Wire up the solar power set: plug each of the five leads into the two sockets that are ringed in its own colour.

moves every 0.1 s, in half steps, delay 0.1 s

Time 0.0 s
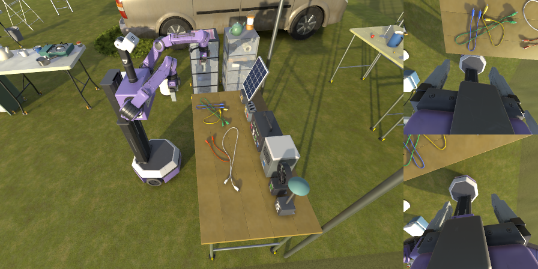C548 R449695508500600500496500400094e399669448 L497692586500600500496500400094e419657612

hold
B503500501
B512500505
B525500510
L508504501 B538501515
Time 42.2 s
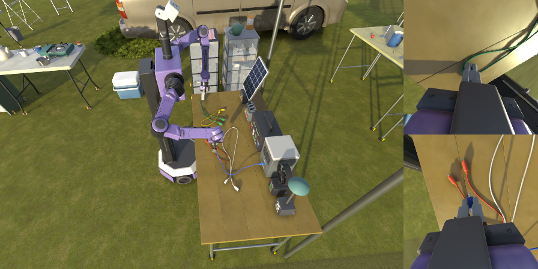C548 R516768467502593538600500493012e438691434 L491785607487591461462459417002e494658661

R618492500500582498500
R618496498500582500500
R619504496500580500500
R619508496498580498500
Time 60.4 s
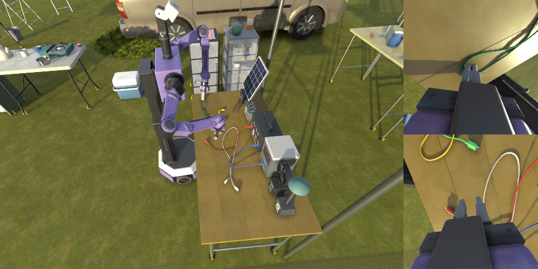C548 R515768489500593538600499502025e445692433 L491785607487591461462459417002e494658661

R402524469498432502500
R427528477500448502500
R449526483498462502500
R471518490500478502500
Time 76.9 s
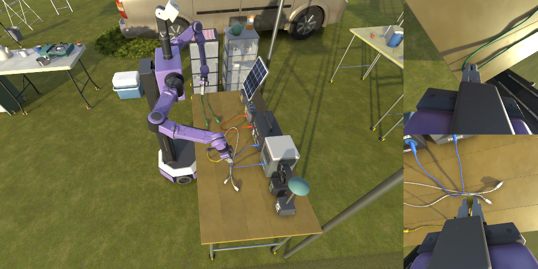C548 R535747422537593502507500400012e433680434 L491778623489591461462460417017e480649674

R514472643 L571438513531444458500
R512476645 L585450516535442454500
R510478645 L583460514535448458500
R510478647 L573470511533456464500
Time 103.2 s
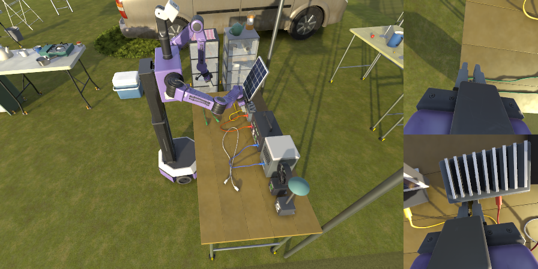C548 R576776556534594503508500400012e518699485 L513764627538593501502500400016e488629621

hold
hold
R498502500500500502512
hold
hold
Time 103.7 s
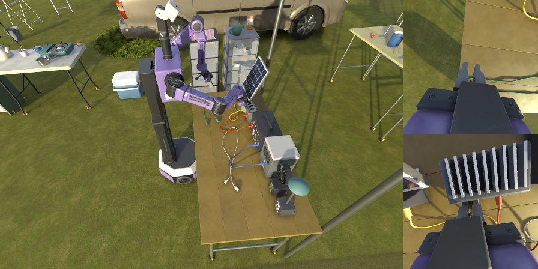C548 R576777556534594503508500400024e518699485 L513764627538593501502500400016e488629621

hold
R492486499
R478462497
R455444479500500498500
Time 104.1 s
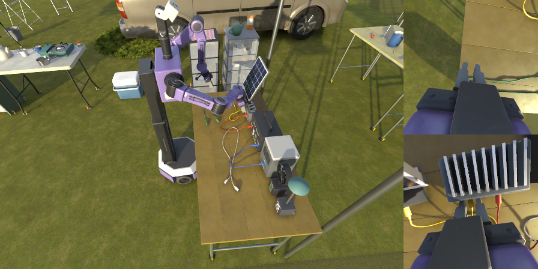C548 R575775556533594503508500400024e518699485 L513764627538593501502500400016e487629621

R427440455e477470420
R404444435500500496500e463472401
R391450426e453474399
R395460429500502496500e448476406
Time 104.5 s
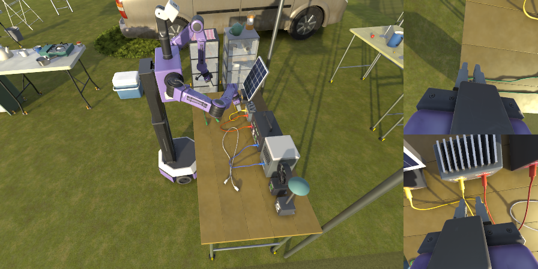C548 R560764547536593504508501400024e512693469 L513764627538593501502500400016e488629621

R406472438e451482425
R427486453498500498500
R448494466
R467498480
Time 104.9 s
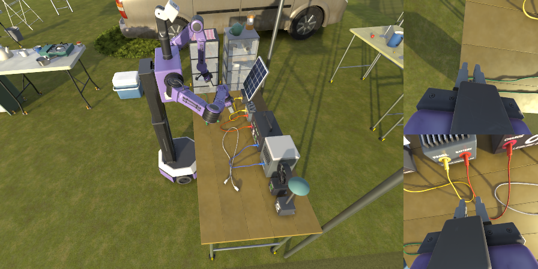C548 R547761538537593503508500400024e506690459 L513764627538593501502500400016e487629621

hold
hold
hold
hold
B500500496
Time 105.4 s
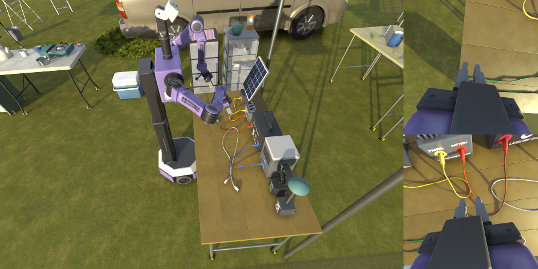C548 R544760537537593503508500400024e504690456 L513764627538593501502500400016e487629621

B500500485
B500500468
R498500496 L500500498 B500500451
R498502494502502500500 L500500496 B500500438
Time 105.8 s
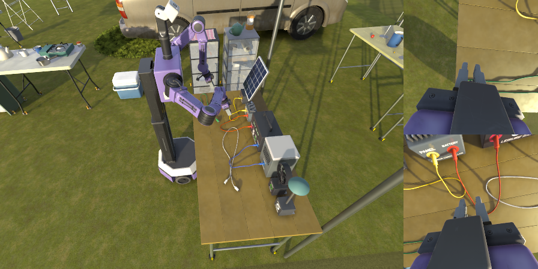C548 R543760530537593500502500400024e500690453 L516764622538593498496500400016e490629618

B500500430
R498500498 L500498496 B500500427
B500500429
B500500434
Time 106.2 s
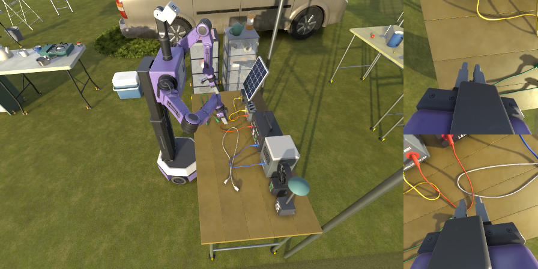C548 R532761504536593493479501402024e470690438 L527764599536593490474500403016e501629601

L500500502 B500500444
B500500457
R502500502 B500500474
L500500504
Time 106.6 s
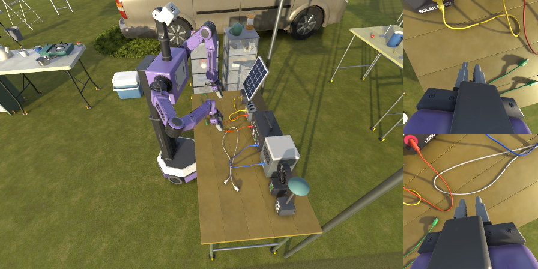C548 R524760491535593488467501406024e456690433 L531764586535593486462500408016e505629592

R502500504 B500500498
R502500504 B500500499
L500500502 B500500497
B500500494
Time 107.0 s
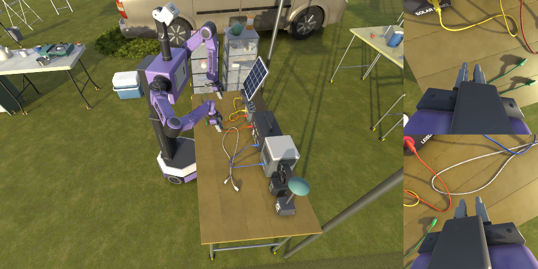C548 R523760490535593488466500406024e453690433 L531764585535593485461500408016e506629590

B500500492
B500500490
B500500490
B500500489
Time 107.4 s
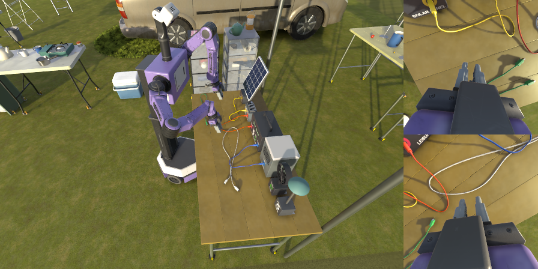C548 R521761487535593487463500407024e450690432 L532764583534593484458500409016e506629588

B500500487
B500500486
B500500485
B500500484
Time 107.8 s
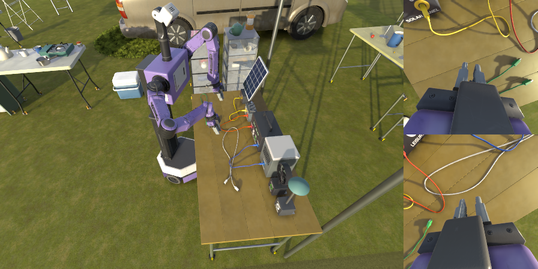C548 R519761484534593486460500408024e446690431 L532764579534593483455500410016e507629586

B500500483
B500500483
B500500482
B500500482
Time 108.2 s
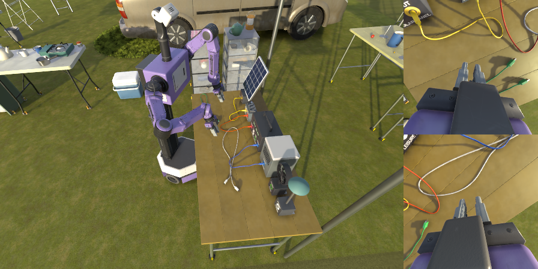C548 R515761480534593484456500410024e440690431 L533764574533593482451500413016e508629582

B500500481
B500500482
B500500481
B500500482
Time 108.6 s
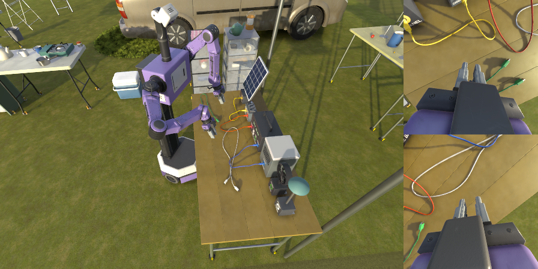C548 R510761475533593482451500413024e431690430 L533764567532593480446500416016e509629576

B500500482
B500500482
B500500483
B500500484
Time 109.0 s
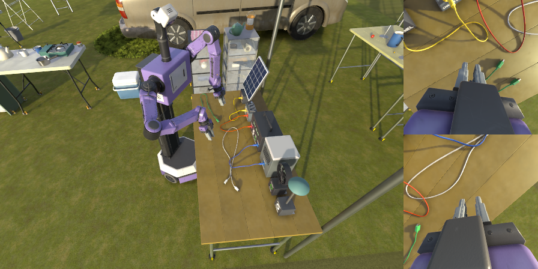C548 R505761470532593480446500416024e424690430 L533764562531593478442500419016e510629572

B500500485
B500500485
B500500486
B500500488
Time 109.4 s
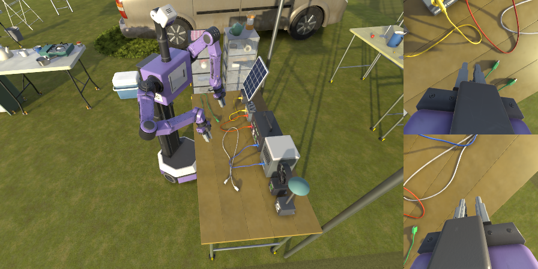C548 R501761467531593479443500418024e420690430 L533764557530593477439500421016e510629569

B500500489
B500500491
B500500492
B500500494
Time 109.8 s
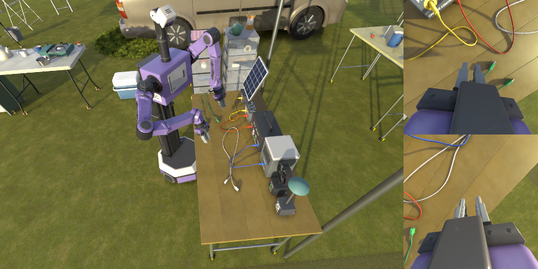C548 R498761465530593478441501420024e415690430 L533764554529593476436500423016e510629566

B500500495
B500500497
B500500498
hold
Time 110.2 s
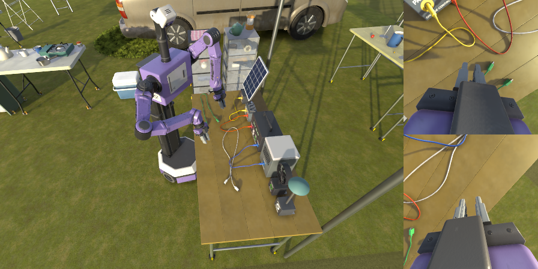C548 R497761464530593478440501420024e414690430 L533764553529593476435500424016e510629565

hold
hold
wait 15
B496500497
B486500490
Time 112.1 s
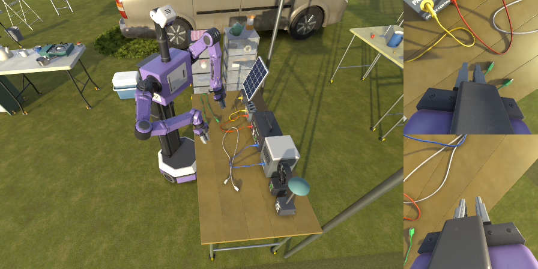C548 R497761464530593478439500420024e413690430 L533764553529593476435500424016e510629565

B472500480
B458501471
L490494503 B447502463
R490494503 B439502458
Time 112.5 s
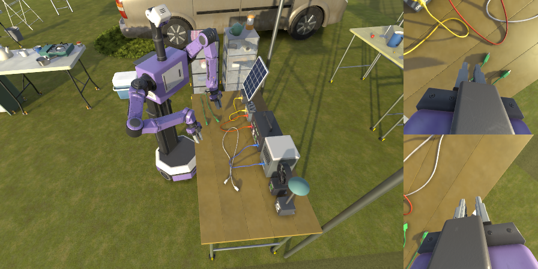C548 R477761468528593476434500425024e390690441 L519764553527593474430500429016e497629568

B436503457
B436503456
B440502459
B446502466
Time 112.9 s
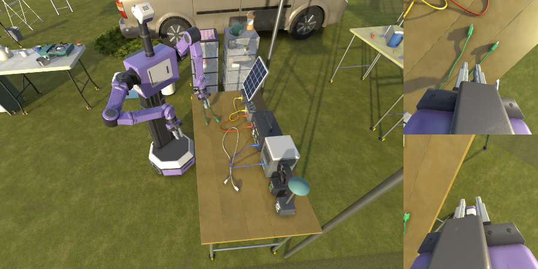C548 R443760478525593472425501434024e354690462 L496763557523593470421500438016e476629574

B456501471
R504502498 B469501478
B484500489
R508506495 L506504496 B497500494
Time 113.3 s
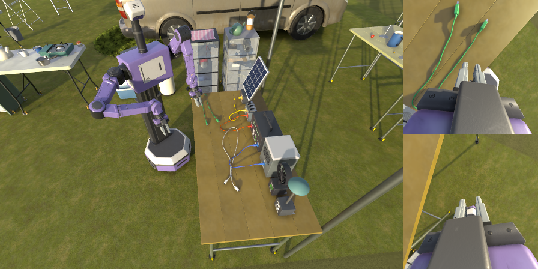C548 R425760485523593470421501439024e338690473 L484763561522592469418500443016e466629578

B508500490
R506504496 B517500479
R500500498 B524500466
L498500496 B531499455
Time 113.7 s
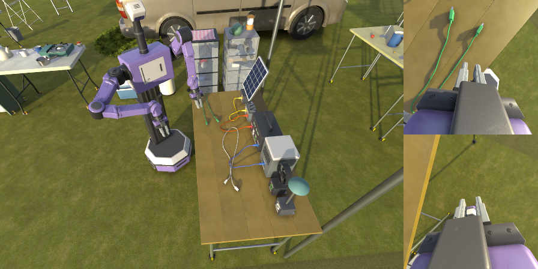C548 R424760479521593469418500443024e334690472 L486764552520593468415500448016e468629570

B538498445
R498502496 B544498437
B549497432
B554497425
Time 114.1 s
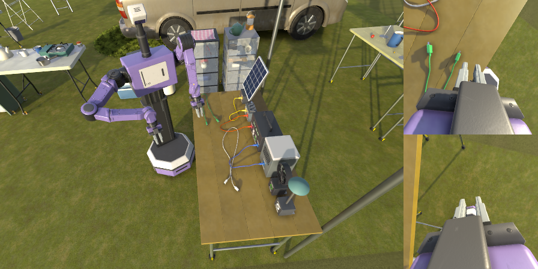C548 R413760459516593466409500458024e323690469 L487764521514593465407500463016e472629542

L498500498 B557496421
B559496418
B560495416
B560495416
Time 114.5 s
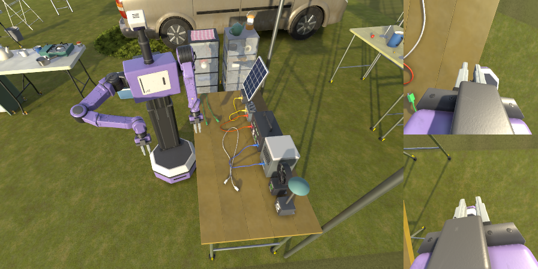C548 R397760439509593464403500478024e312690467 L481764484506593463401500483016e472629513

B559495418
R498500502 B557496423
B553496427
B549496432
